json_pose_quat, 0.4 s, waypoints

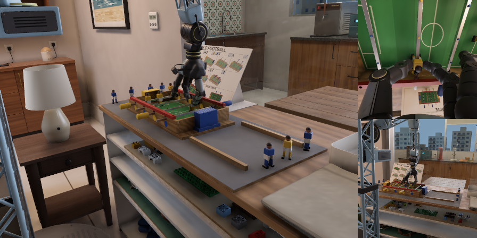R 675 -40 85, -1 12 -99, -6 99 12, 19, tips 0 -22 176, 30 100 174, 0 21 178, -30 95 176. Base. Camera 53 -1098 420, 44 84 -32, 88 -48 -6
{"arm": {"position": [0.675, -0.040, 0.085], "rotation": [0.003, 0.032, -0.998, -0.058], "gripper": 0.019, "thumb": [0.000, -0.022, 0.176], "index": [0.030, 0.100, 0.174], "middle": [0.000, 0.021, 0.178], "ring": [-0.030, 0.095, 0.176]}, "base": [0.000, 0.000, 0.000]}

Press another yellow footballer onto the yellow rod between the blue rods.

{"arm": {"position": [0.674, -0.032, 0.147], "rotation": [0.003, 0.038, -0.998, -0.058], "gripper": 0.034, "thumb": [0.000, -0.030, 0.176], "index": [0.030, 0.116, 0.165], "middle": [0.000, 0.028, 0.178], "ring": [-0.030, 0.113, 0.166]}}
